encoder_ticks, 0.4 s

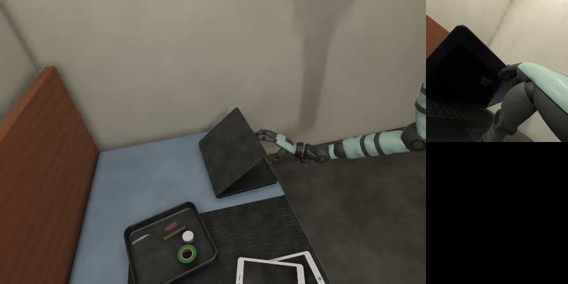R joints 15 -11 72 -27 32 -3, 453 27 89, 83 22 -51, 54 -7 84, 96, tips 15 -23 118, 27 117 117, 5 119 117, -17 117 115, -42 112 96. Torso joints 15. Base. Camera 246 802 828, 38 -66 -65, -90 -42 -9
2223,1920,2870,1739,2410,2016,96,15,-23,118,27,117,117,5,119,117,-17,117,115,-42,112,96,15,0,0,2048

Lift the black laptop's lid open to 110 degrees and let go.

2207,1928,2845,1695,2427,1962,96,15,-17,120,26,109,122,5,111,123,-17,110,120,-40,106,101,15,0,0,2048
